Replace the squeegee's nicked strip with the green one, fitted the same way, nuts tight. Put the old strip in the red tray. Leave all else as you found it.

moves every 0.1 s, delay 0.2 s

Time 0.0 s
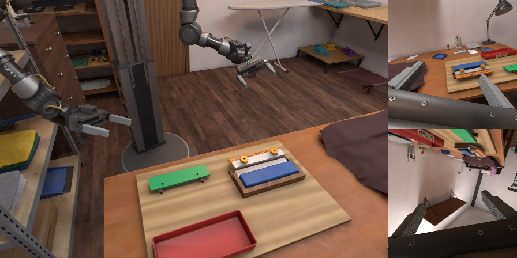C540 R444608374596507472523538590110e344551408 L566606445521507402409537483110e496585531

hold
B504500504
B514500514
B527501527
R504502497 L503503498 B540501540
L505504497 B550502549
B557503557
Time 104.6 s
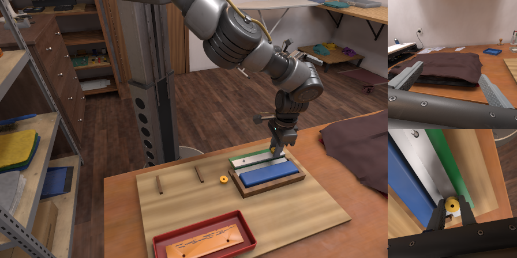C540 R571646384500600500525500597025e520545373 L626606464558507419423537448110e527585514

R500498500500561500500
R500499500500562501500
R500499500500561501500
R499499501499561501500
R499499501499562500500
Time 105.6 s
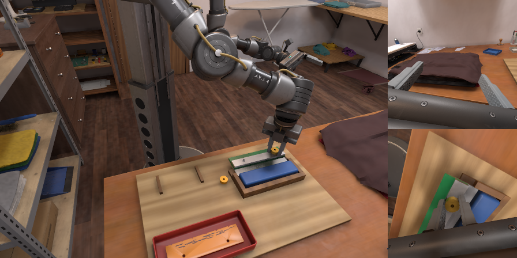C540 R571646383500600500569500427025e510558378 L626606464558507419423537448110e527585514

R500498501500561500500
R500498501500561500500
R500499500500561500500
R500499500500557500510
R500499500499536500508
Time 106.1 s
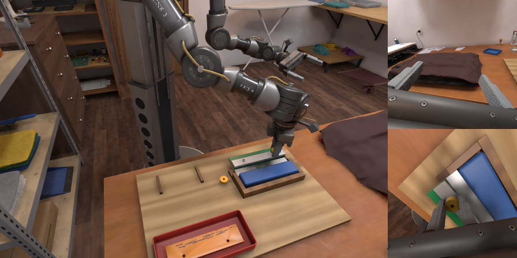C540 R571646384499600501454500411025e504566385 L626606464558507419423537448110e527585514

R500498501499513500500
R499500501500502499500
R500501500500496499500
R500500500500475500500
R501499500500452500500
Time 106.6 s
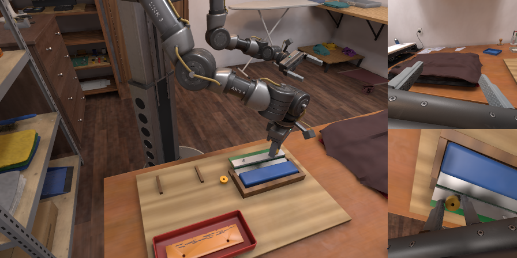C540 R571646384500600500438500422033e501568388 L626606464558507419423537448110e527585514

R500500500500440500500
R500500499500439500500
R500500500501438500500
R499500500501439501500
R499499500500439500500
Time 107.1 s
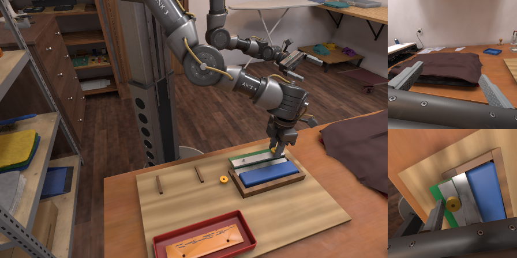C540 R571646384500600500533500406033e507561380 L626606464558507419423537448110e527585514

R500499500500440500500
R500499500500439500500
R500500500500439500500
R500500500500439500500
R500500500500439500500
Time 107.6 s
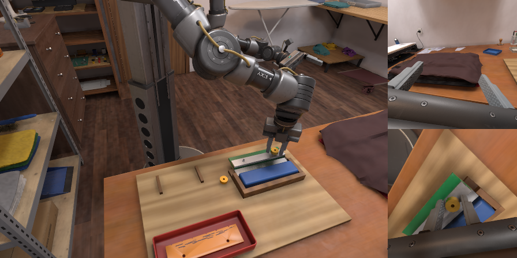C540 R571646384500600500600500500033e513554375 L626606464558507419423537448110e527585514

R500499500500438500500
R500499500500438500500
R500500500501439500500
R500500500501439500500
R500500500500439500500
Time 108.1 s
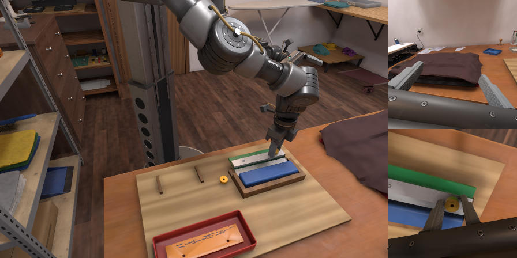C540 R571646384500600500553500585033e518548373 L626606464558507419423537448110e527585514

R500499500500438500500
R500499500500439500500
R500499500500438500500
R500500501500439500500
R500500501500438500500
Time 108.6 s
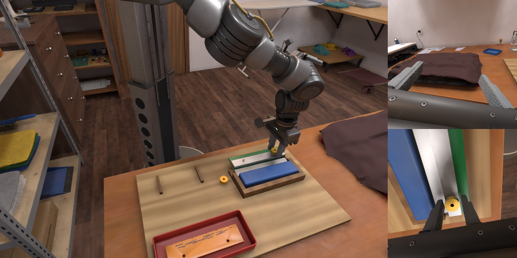C540 R571646384500600500447500585033e522542372 L626606464558507419423537448110e527585514

R500500500501439500500
R500500500501444500481
R500499500500464500500
R500499500500486500500
R499500500
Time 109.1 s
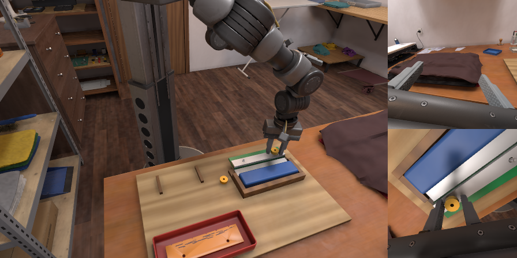C540 R571646384500600500400500501027e526536373 L626606464558507419423537448110e527585514

R499500500500500500500
hold
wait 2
R500500500500525500500
R500500500500550500500
R500500500500561500500
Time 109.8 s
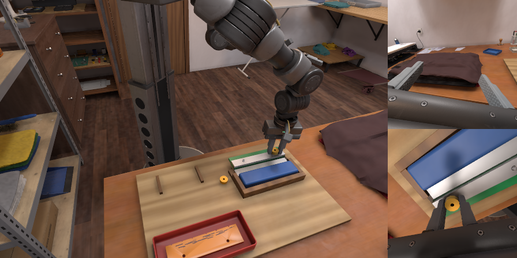C540 R571646384500600500400500504026e526536372 L626606464558507419423537448110e527585514

R500500499500562500500
R500500499500562500500
R500500500500561500500
R500500500500561500500
R500500500500561500500
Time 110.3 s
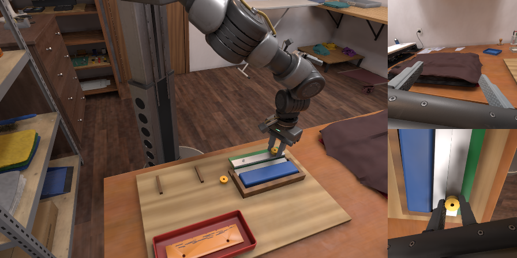C540 R571646383500600500459500591026e522543372 L626606464558507419423537448110e527585514

R500500499500561500500
R500500500500561500500
R500500500500562500500
R499500500500562500500
R499500500500561500500
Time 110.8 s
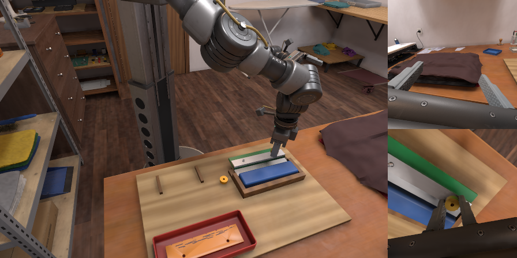C540 R571646383500600500564500576026e517548373 L626606464558507419423537448110e527585514

R499500500500561500500
R499500500500562500500
R499500501500561500500
R499500501500561500500e489514509
R500500501500561500500
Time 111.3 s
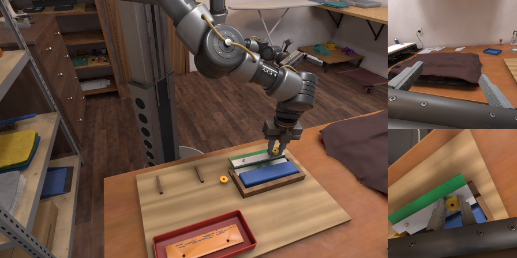C540 R571646383500600500593500464026e512555375 L626606464558507419423537448110e527585514

R500500501501562500500
R500500501501562500500
R500500501500561500500
R500500501500561500500
R500500501500561500500
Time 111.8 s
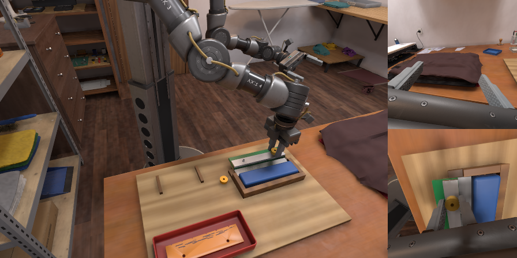C540 R571646383500600500519500402026e506562381 L626606464558507419423537448110e527584514

R500500501500557500510
R499500501500537500507
hold
hold
R501500500500495499500
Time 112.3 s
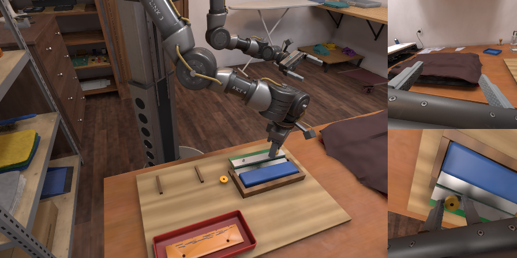C540 R571646384499600500436500423033e501568388 L626606464558507419423537448110e528584514

R501500500500475499500
R501500500500452500500
R501500500500440500500
R500500499500439500500
R500500500500439500500
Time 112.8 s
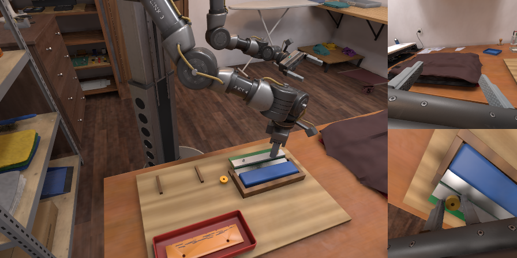C540 R571646384500600500489500401033e505564383 L626606464558507419423537448110e527584514

R500499500500439500500
R500499500501439501500
R500499500500439501500
R500499500500439500500
R500500500500438500500
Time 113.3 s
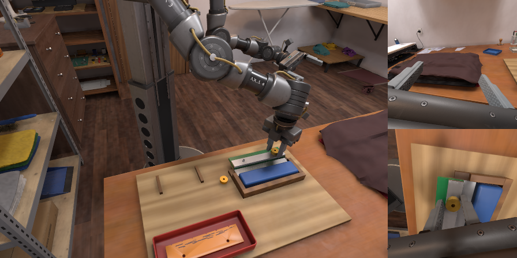C540 R571646384500600500584500446033e512556377 L626606464558507419423537448110e527584514

R500500499501438500500
R500500500501438500500
R500499500500439500500
R500499500500440500500
R500500500500439500500
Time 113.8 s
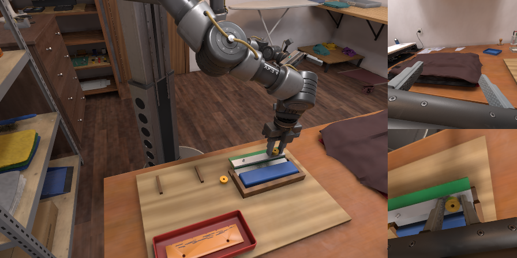C540 R571646383500600500590500544033e517549374 L626606464558507419423537448110e527584514

R500500500500438500500
R500499500500439500500
R500499500501438500500
R500500501501438500500
R500500501500438500500
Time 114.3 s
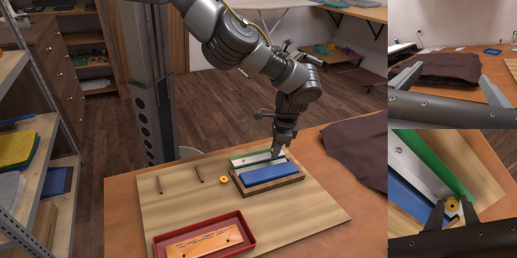C540 R571646383500600500489500599033e521544373 L626606464558507419423537448110e527584514

R500500501500438500500
R500499500500439500500
R500499499501439500500
R499500499501442500481
R500500500500464500500
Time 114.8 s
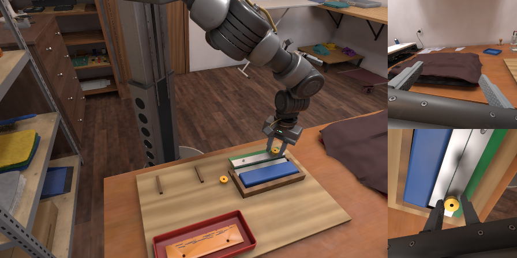C540 R571646384500600500410500543033e525537373 L626606464558507419423537448110e527584514

R500500501500486500500
R500500501
hold
hold
hold
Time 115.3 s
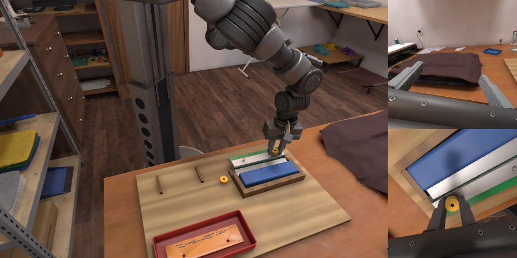C540 R571646383500600500400500501024e527536373 L626606464558507419423537448110e527584514

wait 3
R499501500
hold
hold
R499501500500525500500
R499501500500550500500
R499501499500561500500
R499501499500562500500
R499501499500562500500
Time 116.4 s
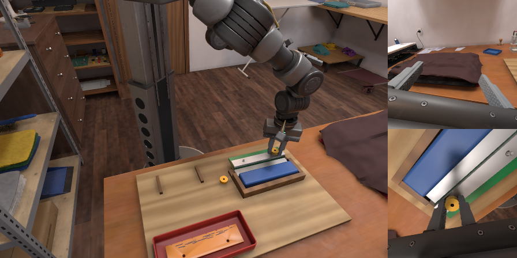C540 R571646383500600500416500555024e524539373 L626606464558507419423537448110e528584514

R499501499500563500500
R499501499500562500500
R499501499500563500500
R499501499500562501500
R499501499500562501500
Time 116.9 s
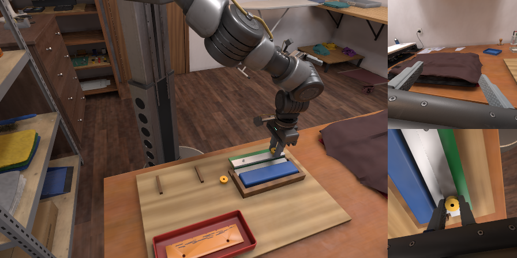C540 R571646383500600500513500599024e520545373 L626606464558507419423537448110e527584514

R499501499500562501500
R499501499500563501500
R499501499500562501500e490514504
R499501499500563501500
R499501500500562501500
